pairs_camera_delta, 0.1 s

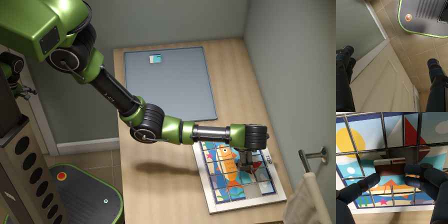R 261 159 1654, 0 61 79, 18 78 -60, 38, tips 0 -28 129, 12 27 131, -12 27 131. L -608 -28 1908, 10 45 89, -45 82 -36, 126, tips 0 75 145, 12 -74 147, -12 -74 147. Base. Camera 2253, 0 -61 -79

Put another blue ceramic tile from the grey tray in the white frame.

R: position x=+13 y=+22 z=-5 rotation rx=-0.5 ry=-0.3 rz=-0.3 grip=-15 thumb thumb_x=+0 thumb_y=+6 thumb_z=-2 index index_x=+0 index_y=-5 index_z=-2 middle middle_x=+0 middle_y=-6 middle_z=-1 | L: position x=+0 y=+0 z=+0 rotation rx=-0.1 ry=+0.0 rz=+0.0 | base forward=+0 left=+0 turn_left=+0.0
